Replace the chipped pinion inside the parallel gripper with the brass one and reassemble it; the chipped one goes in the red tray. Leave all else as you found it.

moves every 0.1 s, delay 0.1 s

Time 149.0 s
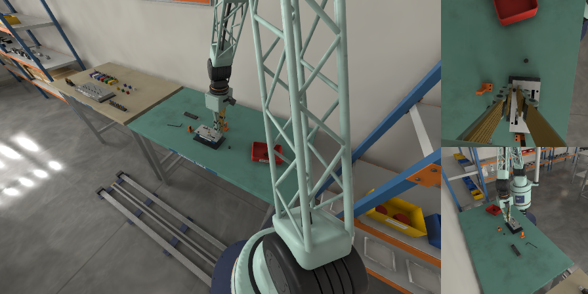C548 R497653420500600501443501418008e517472354 E479548

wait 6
R499500500
hold
hold
R499500500500517500500
R499500500500534500500
R499500500500534500500
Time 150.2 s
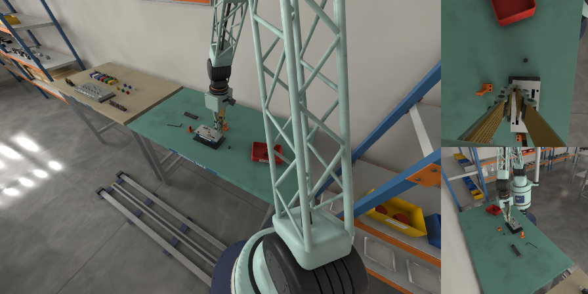C548 R497653420500600501436501423007e517472354 E479548

R499500500500519501500
hold
hold
R500500500500518500500
R500500500500534500500
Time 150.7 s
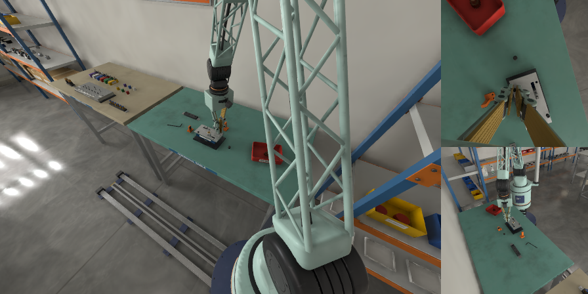C548 R497653420500600501414501449007e517472354 E479548

R499500500500534501500
R499500500500519501500
hold
hold
R500500499499500500510
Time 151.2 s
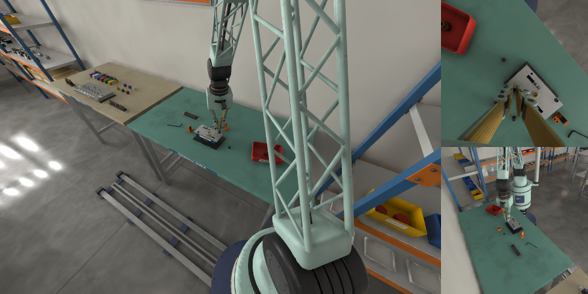C548 R497653420500600501401500486008e517472354 E479548

R500500499499500500506
hold
hold
hold
hold
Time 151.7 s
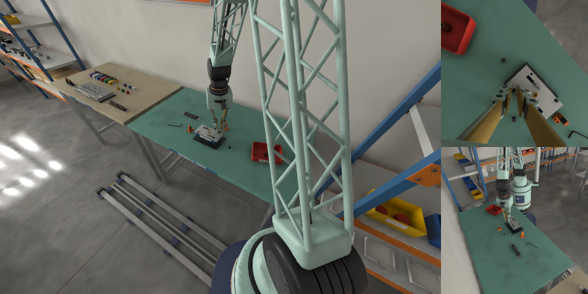C548 R497653420500600500401500486014e517472354 E479548

R493486501500498500500
R483475501500496500500
R468474501500492500500
R455483503500489500500
R448487504500487500500
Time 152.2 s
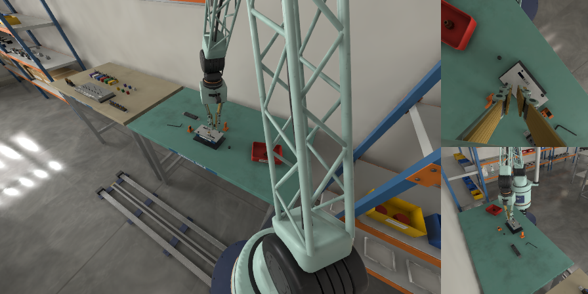C548 R485644420500600500403500475014e512469348 E479548

R449490504500487500500
R457505503500489500500
R468521502500492501500
R482530502500495502500
R495529501
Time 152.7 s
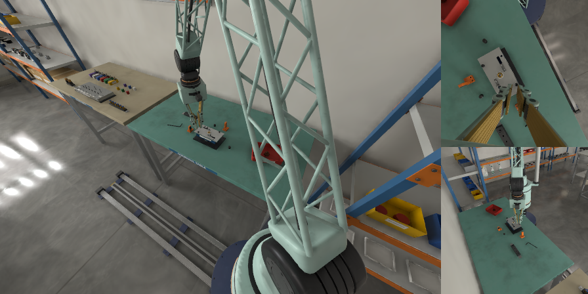C548 R465647421502600500409502459014e501474349 E479548

R500518499
hold
hold
hold
R498501500
